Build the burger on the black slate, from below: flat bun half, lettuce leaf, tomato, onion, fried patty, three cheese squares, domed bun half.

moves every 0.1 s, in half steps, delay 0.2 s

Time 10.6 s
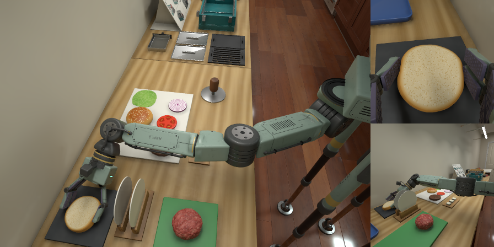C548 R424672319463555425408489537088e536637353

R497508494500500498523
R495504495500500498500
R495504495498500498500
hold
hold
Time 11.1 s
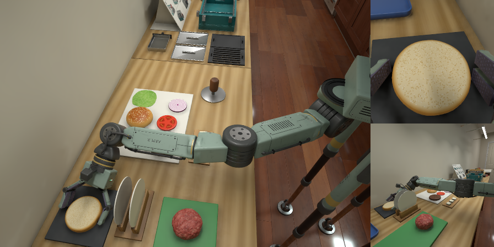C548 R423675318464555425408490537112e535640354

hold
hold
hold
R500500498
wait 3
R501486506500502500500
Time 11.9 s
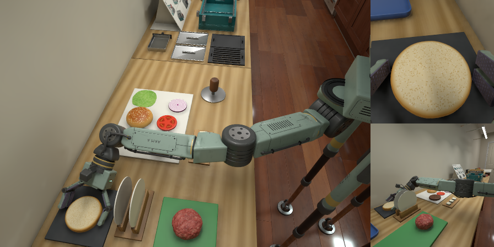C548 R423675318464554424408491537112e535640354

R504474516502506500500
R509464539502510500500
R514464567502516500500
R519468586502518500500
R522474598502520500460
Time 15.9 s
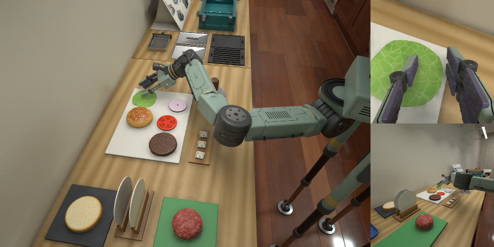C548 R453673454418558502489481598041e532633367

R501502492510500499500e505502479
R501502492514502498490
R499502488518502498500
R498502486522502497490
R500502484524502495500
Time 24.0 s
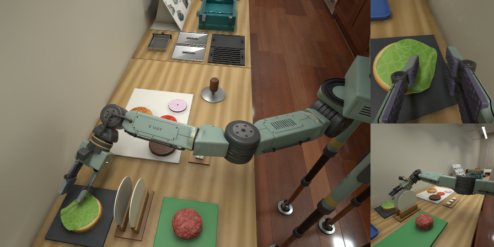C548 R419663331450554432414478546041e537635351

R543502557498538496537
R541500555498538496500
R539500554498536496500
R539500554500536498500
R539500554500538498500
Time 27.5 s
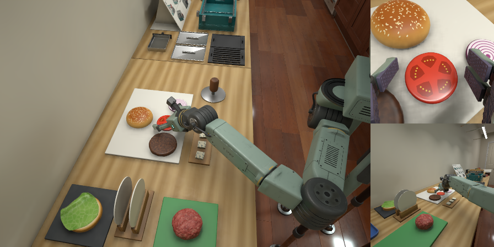C548 R478673410446561558568490573094e576638311

R501500496502500498484
R499500494
R499500494502500498500
hold
hold
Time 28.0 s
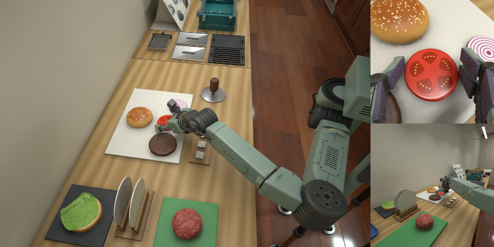C548 R479674409447561559568488573077e576640311

R500502498500498500496
hold
hold
hold
R500500500
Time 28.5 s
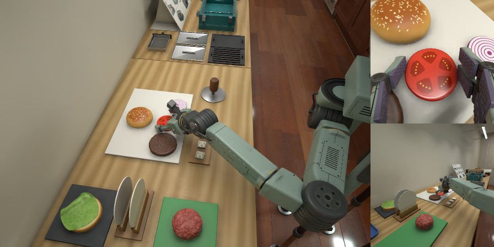C548 R479674409447561559567488573074e577641310

R500492500
R500480498
R498462496
R495452493
R493458489
R491470489
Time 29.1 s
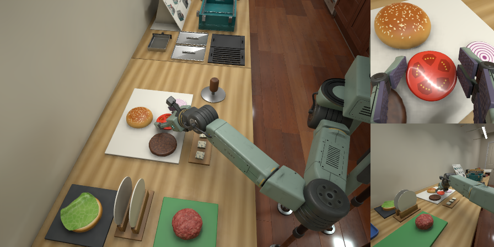C548 R479670408447561559567488573073e577639310

R495484493
hold
hold
hold
R491500493500494500500
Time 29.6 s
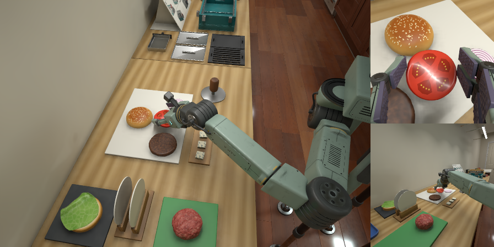C548 R477663406447561559567488573073e577637311

R482498482500488500500
R470494471500478502500
R461494463500470502500
R459494459498466502500
R458494457498464502500
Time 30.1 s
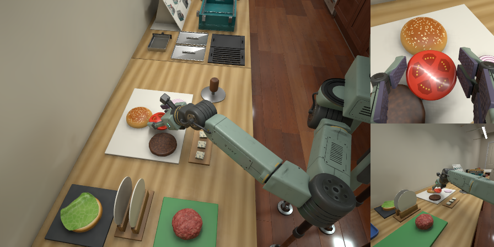C548 R472662402440561552558488581073e577633311

R458494457500464502500
R458494457500464500500
R461494459500464500500
R463494458498464502500
R465494458498462502500e482480518
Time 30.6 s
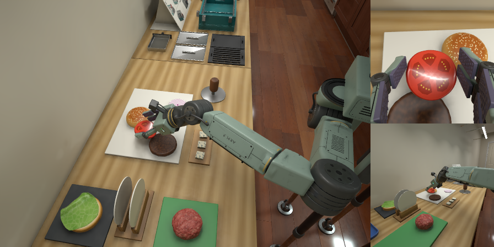C548 R461660390426560529528489595073e577623314

R465494458500462502500e478482521
R467496458500464502500
R469494460498464502500
R469494460498464502500e468508518
R469496458498464502500e462526517
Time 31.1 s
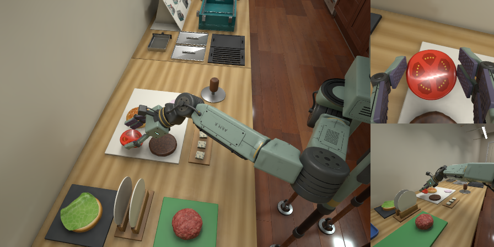C548 R451659378419559501494489599073e571619319

R469498458500464502500
R470498457500462502500
R472496457498462502500
R472496455498464502500
R474496453498464502500
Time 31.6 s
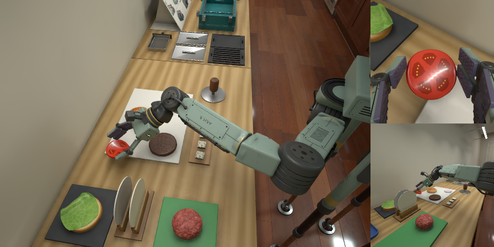C548 R443658367422558476464489592073e561621325

R474496453498464502500
R476496453500464502500
R478498450500464502500
R479498446498464502500
R479500446498464502500
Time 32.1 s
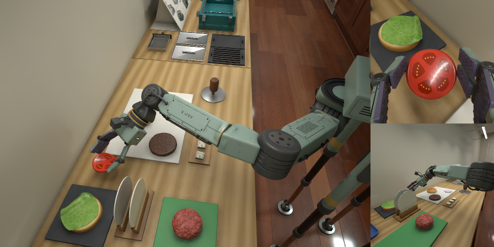C548 R435657353436556448432488572073e552622335

R481500444500464502500
R482500440500464502500
R482502436498468502500
R477504432498474502500
R477506430498486502500
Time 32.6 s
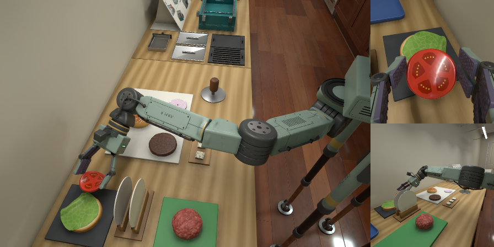C548 R430657337456555429412487545073e542625346

R478508436e491510511
R484512450500500500500e497506506
R488516467
R492528485
R498536496
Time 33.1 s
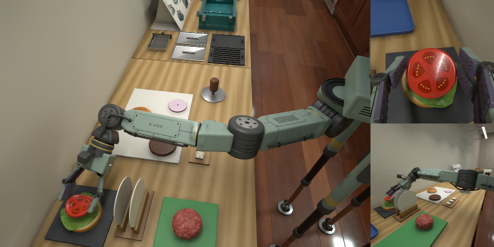C548 R425659321463555425408487536073e537629353

R500534500
R500526500500502500508
R500514498
R500506496498500498514
R498502498498500496500
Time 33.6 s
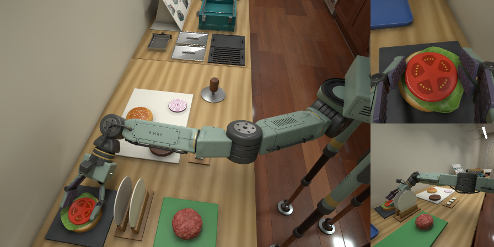C548 R424667319462555425408487537078e537633352

R498502498
hold
hold
hold
R501486508500504500500
R504474518500508498500
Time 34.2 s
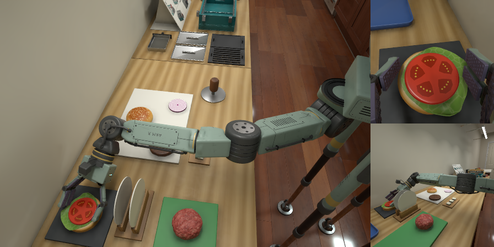C548 R424668319463555425408489537090e537634353

R515466542500516498500
R523466572502524498500
R531476591502530498500
R534486598502534498500
R535494606502536498500
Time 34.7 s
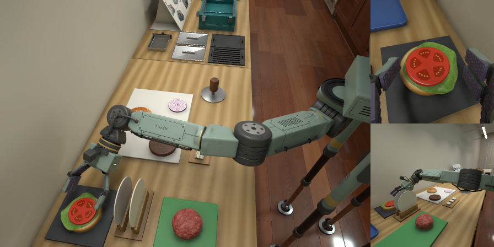C548 R427661328455555430413490548090e542627346

R535496604502534498500
R539500606502536498500
R541502602501538496500
R545502599501538496500
R548504597502538498500e519514471
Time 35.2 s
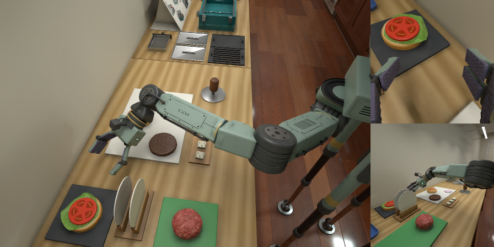C548 R437659357435556449433490574090e551620337

R552504594502538498500e518522469
R554506592501538496500
R556506592501538496500
R560504591502538498500
R561504589502538498500
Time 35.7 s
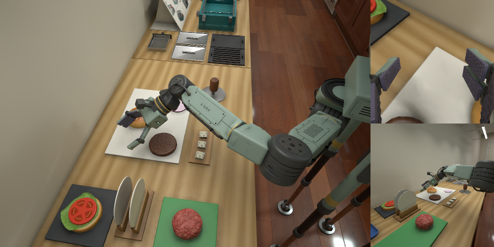C548 R450660383423558475463491593090e557621330

R561506589502538498500
R566506593502538498500e509500491
R568508590501538496500e505498495
R569506588501536496500e500502500
R569506584502534498500e496504502
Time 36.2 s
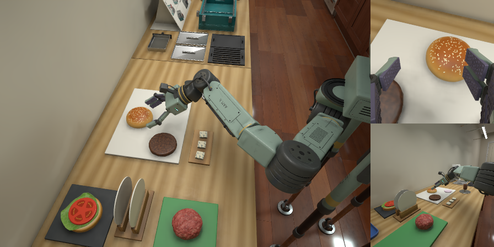C548 R467661408420560504498491600090e560622326

R562506577500530498500
R557504569500526498500
R540504549502518498500
R526502529502512498500
R512502515
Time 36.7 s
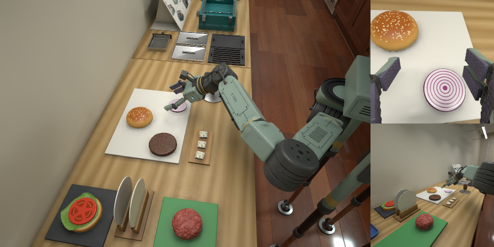C548 R485663430426561527527491596090e558622327

hold
hold
hold
R500520498
R502540498
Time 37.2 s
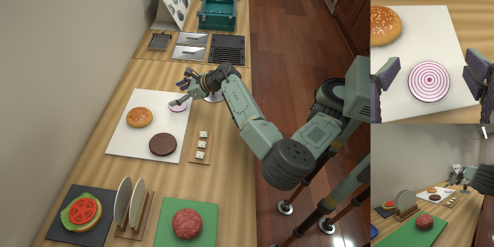C548 R488663434428562531532490594090e558623328

R502544500e496520497
R500540502e494518499
R500528500e496514499
R500518500500500500487
R502504498502500500500
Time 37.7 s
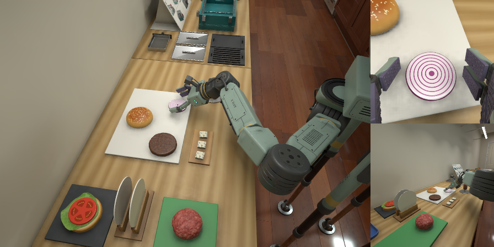C548 R488673434428562531532490594090e556627327

R504496498504500500500
R504496498
hold
hold
R500500498500500498496
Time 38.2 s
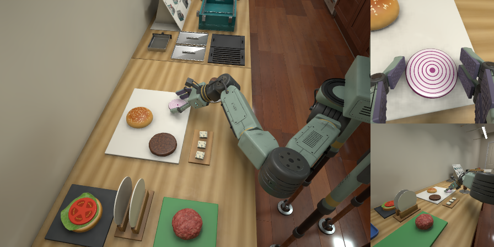C548 R489673433428561532532488594077e557629326

hold
R500500500500500500500
R500500500500500500497
hold
hold
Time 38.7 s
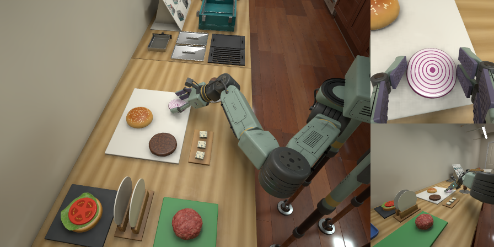C548 R489673433428562532532488594073e557629326

R493500505500502500500
R481500510500504500500
R464500521500508500500
R445500531500514500500
R430500539500520500500e471504530
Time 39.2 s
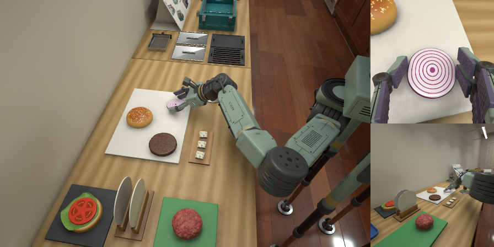C548 R486673435429562534534488593070e556629327

R421500544500524500500e468500536
R419498546500526502500e467502540
R415500547500526502500e464504547
R417500545500524502500e462510551
R415500545500526500500e459526556
